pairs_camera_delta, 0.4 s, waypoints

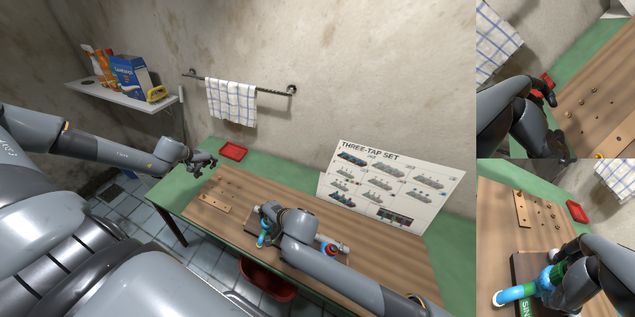R 112 244 607, 1 72 70, -34 -65 68, 36, tips 17 20 123, 26 74 125, 6 71 124, -13 41 60. L -141 56 693, 0 71 70, -62 55 -56, 22, tips 18 -20 108, 26 -73 109, 6 -44 75, -13 -40 66. Base. Camera 703, 0 -72 -69

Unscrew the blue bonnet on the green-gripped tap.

R: position x=+0 y=-3 z=+0 rotation rx=+0.2 ry=-32.3 rz=-30.9 grip=-14 thumb thumb_x=+1 thumb_y=+14 thumb_z=-2 index index_x=-1 index_y=-10 index_z=-2 middle middle_x=+0 middle_y=-5 middle_z=-1 ring ring_x=+0 ring_y=+0 ring_z=-3 | L: position x=+0 y=+0 z=+0 grip=-1 thumb thumb_x=-1 thumb_y=+0 thumb_z=+0 index index_x=+0 index_y=+0 index_z=+0 middle middle_x=+0 middle_y=+0 middle_z=+0 ring ring_x=+0 ring_y=+0 ring_z=+0 | base forward=+0 left=+0 turn_left=+0.1
